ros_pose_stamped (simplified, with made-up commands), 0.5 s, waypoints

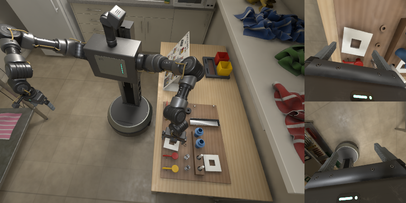R 512 -302 153, 0 0 -100, 0 -100 0, 110. L 506 511 67, 0 0 -100, 3 100 0, 110. Base. Camera 827 438 949, -54 -11 -84, -23 97 2
right_pose: {position: {x: 0.5118, y: -0.3020, z: 0.1527}, orientation: {x: 1.000, y: 0.000, z: -0.001, w: 0.000}}
right_gripper: {position: 0.1100}
left_pose: {position: {x: 0.5060, y: 0.5105, z: 0.0665}, orientation: {x: -0.015, y: -1.000, z: -0.001, w: 0.000}}
left_gripper: {position: 0.1096}
base: {forward: 0.0000, left: 0.0000, turn_left: 0.000}

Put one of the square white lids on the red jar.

right_pose: {position: {x: 0.5112, y: -0.3020, z: 0.1530}, orientation: {x: 1.000, y: 0.000, z: 0.000, w: 0.000}}
left_pose: {position: {x: 0.5035, y: 0.5111, z: 0.0278}, orientation: {x: -0.016, y: -1.000, z: -0.001, w: -0.001}}
